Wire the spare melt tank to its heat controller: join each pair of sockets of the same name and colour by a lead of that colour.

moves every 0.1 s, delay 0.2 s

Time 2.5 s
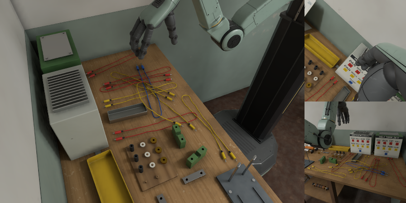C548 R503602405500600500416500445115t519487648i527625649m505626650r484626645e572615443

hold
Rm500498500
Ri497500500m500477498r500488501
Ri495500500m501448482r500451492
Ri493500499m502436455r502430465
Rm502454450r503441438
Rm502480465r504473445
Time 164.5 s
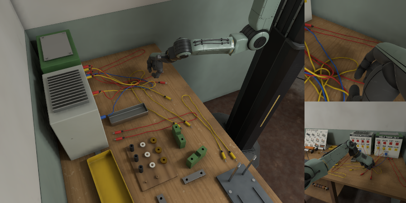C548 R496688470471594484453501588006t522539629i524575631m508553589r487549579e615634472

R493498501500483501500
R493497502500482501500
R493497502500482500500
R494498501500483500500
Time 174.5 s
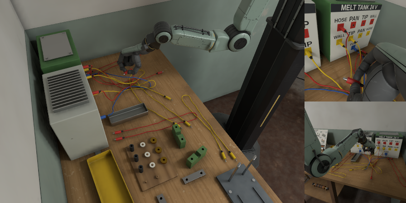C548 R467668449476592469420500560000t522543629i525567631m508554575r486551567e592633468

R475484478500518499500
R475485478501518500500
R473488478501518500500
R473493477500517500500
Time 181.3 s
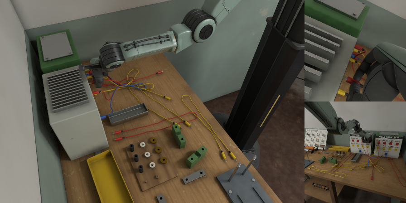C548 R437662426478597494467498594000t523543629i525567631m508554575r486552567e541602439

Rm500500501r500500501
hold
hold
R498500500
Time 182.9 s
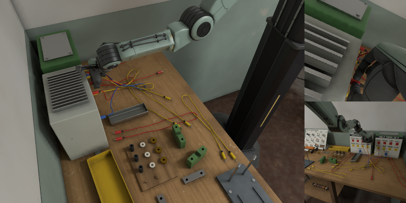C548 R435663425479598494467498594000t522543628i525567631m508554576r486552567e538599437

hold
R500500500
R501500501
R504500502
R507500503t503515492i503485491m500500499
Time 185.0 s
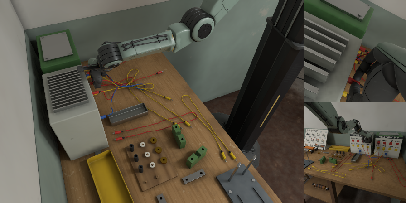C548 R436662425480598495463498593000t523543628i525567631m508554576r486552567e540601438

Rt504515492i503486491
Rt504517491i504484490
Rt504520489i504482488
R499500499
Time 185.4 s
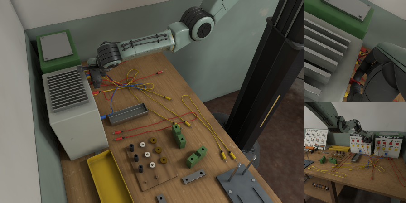C548 R435662425480598494463498593000t523543628i524567631m508554576r486552567e539600438

R500500500i504481488
R503500502t504520489
R506500503
Rt503518490i504483489
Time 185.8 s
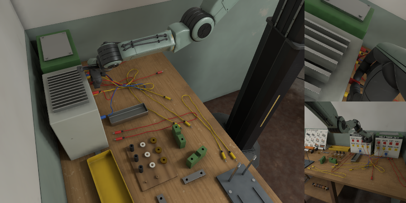C548 R435662425480598494463498593000t523543628i525567631m508554576r486552567e540600438

R504499502t503520489i504481488
Rt502516491i503484490m500500499r500500499
Rt501512494i502488493m500500498
Rt501509496i501491495m500500499
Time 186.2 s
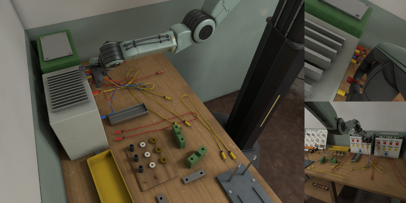C548 R437662426480598494463498593000t524544629i525567631m508554576r486552567e541602439

hold
R499500500i502491495m500500501
hold
hold
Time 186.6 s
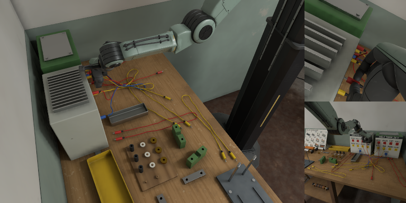C548 R437662426480598494463498593000t523543629i524567631m508554574r486552566e541602439

R500500499
hold
hold
hold
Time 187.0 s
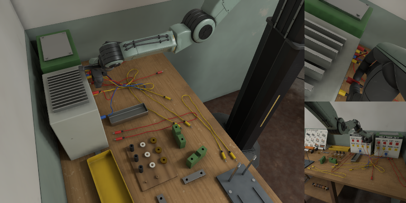C548 R437662426480598494463498593000t523543629i525567631m508554575r486552566e541602439

R499499500500500499500
R497499499
R496499498500499499500
R495499498
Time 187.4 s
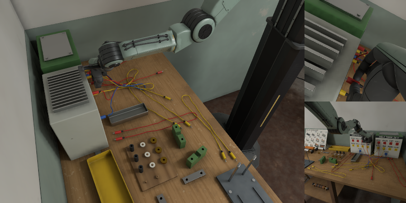C548 R436662426481598494463498593000t523543629i525567631m508554575r486552566e541601439

Rt502511495i502489494r500500501
Rt502513494i502487493
Rt503515492i503486491
Rt503516491i503484490
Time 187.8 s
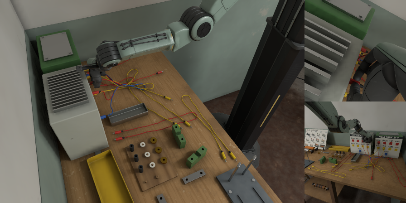C548 R435662425481598494462498593000t523543629i525568631m508554575r486552567e539599438

Rt503520489i504481487
Rt504521488i505480486
Ri503479486
R498500498
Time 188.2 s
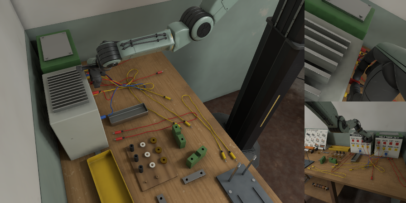C548 R435662425481598494462498593000t523544629i526568631m508554575r486552567e539600438

R497500499
R497499499
R496499498
hold
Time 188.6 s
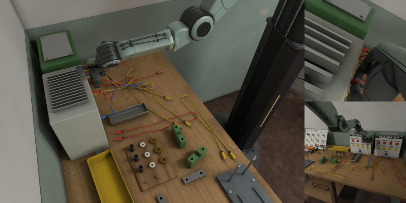C548 R435662425481598494462498592000t522544629i525567631m508554575r486552567e538599438

hold
hold
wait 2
R498499499499500503500t504517491i504483489
R498499499498500506500t503513493i503486491
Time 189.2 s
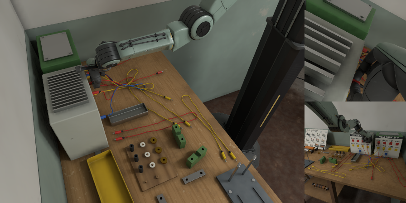C548 R435662425481598494462498593000t522544629i525567631m508554575r486552567e538598438

R498499499497500508500t503511494i503488493
R498499499496500509500t503509495i502490494
R498499499496500509500t502508496i501491495
R498499498497500507500t502507497
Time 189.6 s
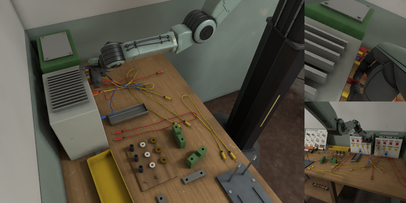C548 R434662425471595490463498593000t523543629i526568631m508554575r486552567e544605440

R498499498499500503500i501493496
R498498499500500499500t502507497
R498498499501500498500t502506497
hold
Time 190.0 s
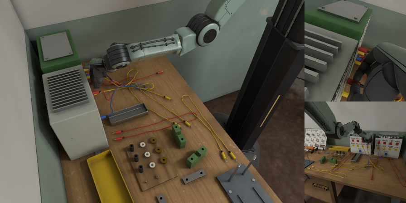C548 R434662425466593488463498593000t522543629i524568631m508554575r486552567e546608441

Rt502506498
Ri501494497
Rt503508496i502492495m500499502r501499501
Rt503516492i503485491m500499503r501499502
Rt505524486i505478484
R498500498t505525485i505476483m500501500r499500500
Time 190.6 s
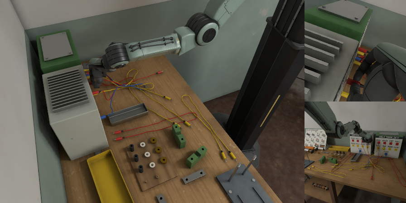C548 R434662425468594489463498593000t522543629i524568631m508554576r486552568e545607441

Rr500500499
R497499498m500500498
R495499498m500500499r500500499
R493499497
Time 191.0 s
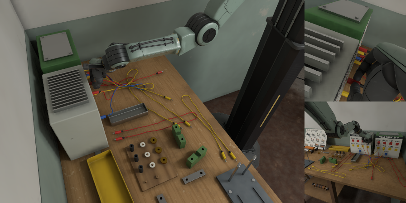C548 R434662424468594489463498593000t523544629i524568631m508554577r486551569e545607441

R492499497
R492499497
R490499496
R489499495
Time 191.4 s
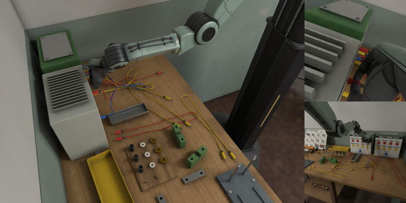C548 R433662424468594489463498593000t522544629i524568631m508554576r486551568e544605440

R488499495t504524485
hold
R489499495
hold
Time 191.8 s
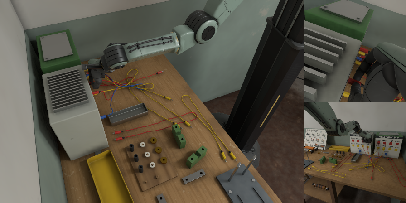C548 R433662424468594489463498593000t520544628i524568631m508554576r486551568e543604440

hold
R495500498
R499500500
R501500500
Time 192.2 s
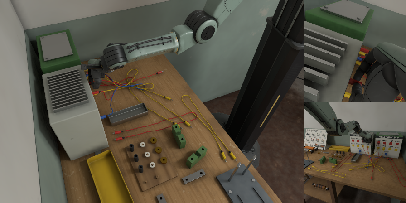C548 R433662424467594489463498593000t519544628i524568631m508554576r486551568e543604440

R501500500
R501500500
hold
Rt505521488i505479486m500500499r500501499
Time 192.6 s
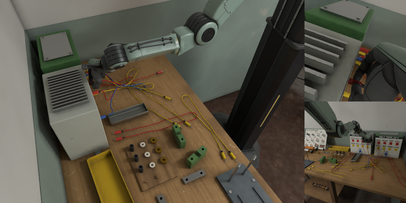C548 R433662424467594489463498593000t520544628i524568631m508554576r486551568e544606440

Rt504517491i504483489m500501497r500501498
Rt503513493i503487492r500501498
Rt503511494i503488493m500500499r500500499
R501500501m500499501r500500501
Rt502514493i501485491m500499502
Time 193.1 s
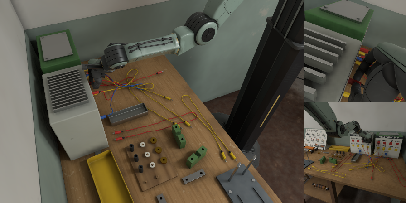C548 R433662424468594489463498593000t521544628i526568631m508555573r486552566e544606440

Rt502517491i501483489
R500499499t503519489i501481487
Rt503521487i502479485
Rt504523486i504477484
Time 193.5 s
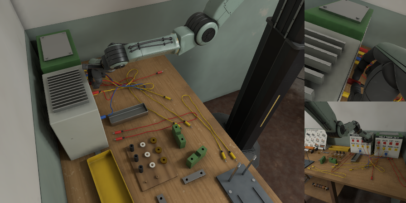C548 R433662424468594489463498593000t521544629i526568632m508554575r486552567e545606441

Rt504519489i504480487
R502499500t502510495i502489494
R503498501t501500500i501500500
R507493503t500499500
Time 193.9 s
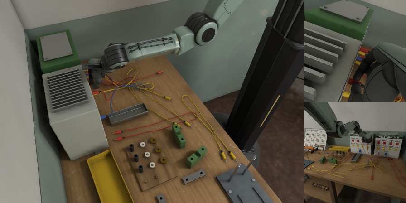C548 R433662424468594489463498593000t520544629i524568632m508554575r486552567e545606440

R511484505499500501500i500501500
R517483506498500503500i499499499
R524491508497500506500t500498500i499503499m500499505r500498504
R528497510496500508500t501495500i499506499m500499507r500497507
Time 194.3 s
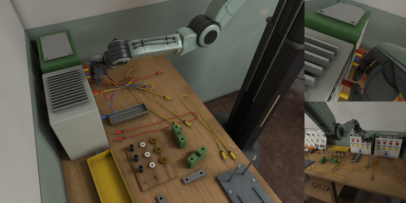C548 R437658425466593488463499593000t521543629i525569632m508554575r486552567e548609442

R530500511496497509500t501496500m500500507r500497508
R531504511496493508500i499503500m500500507r500498508
R531507511496489507500m500500507
R524508509497485504500r500500504
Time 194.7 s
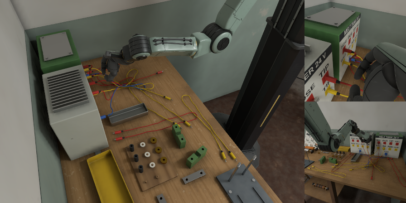C548 R449656429456588481459500591006t522539629i524574631m508553583r486549575e563621449

R518509507499483501500
R514509505500482500500m499500501
R514510504500482500500
R514509505499482500500
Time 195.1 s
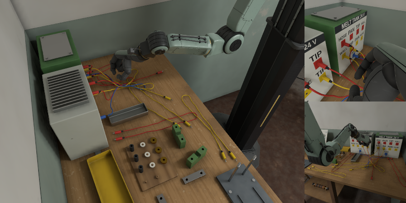C548 R459659432458585468439500580006t522539629i524574631m508553589r486549580e581630459

R515509505499482500500m500500501
R515509505500483501500
R514509505500483500500
R513509505500482500500
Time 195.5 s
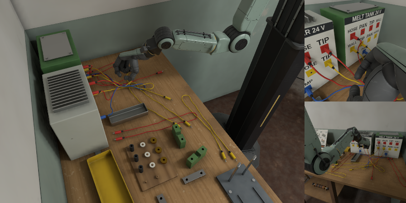C548 R466663434469585457420501560006t522539629i524574631m508553589r486549580e590632466

R514509505500482500500
R515509505500482500500
R514509505500482500500
R514509505500482500500
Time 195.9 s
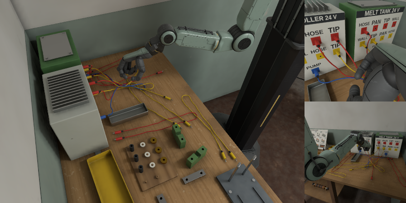C548 R473668436482585451407500536006t522539629i524574631m508553590r486549580e597633469

R514509504500482500500
R514509504500482500500
R513509505500482500500
R513509504500482499500
